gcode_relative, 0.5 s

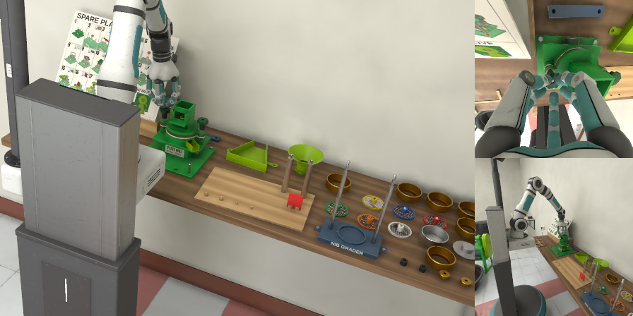R 540 75 177, 0 -15 -99, -78 -62 10, 22, tips 0 -19 147, 18 -6 147, 11 16 147, -11 16 147, -20 -8 147. Base. Camera -1106 -655 1119, 82 22 -53, 34 -93 13

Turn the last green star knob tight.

G91 G1 X-0.6 Y-0.3 Z-1.3 A1.4 B10.7 C57.7 S42.5
M100 (thumb) 0.0 -7.6 0.2
M100 (index) 6.7 -1.9 0.2
M100 (middle) 4.2 6.6 0.0
M100 (ring) -4.1 5.8 0.3
M100 (little) -5.9 -2.4 -0.5
